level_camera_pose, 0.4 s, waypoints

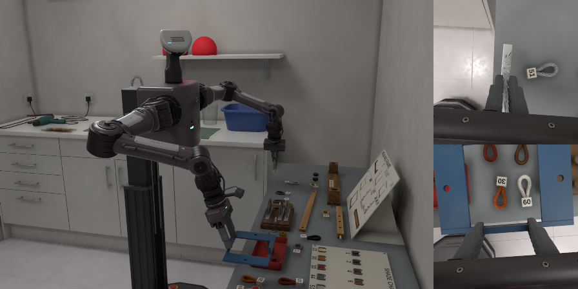R 32 619 1164, 33 94 -9, -26 0 -96, 59. L 301 631 2063, 9 94 32, 95 1 -30, 7. Base. Camera 768, -1 25 97, 100 2 0
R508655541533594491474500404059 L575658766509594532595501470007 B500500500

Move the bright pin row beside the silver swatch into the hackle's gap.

R508655541533594491474500404049 L574651754507597525580509441000
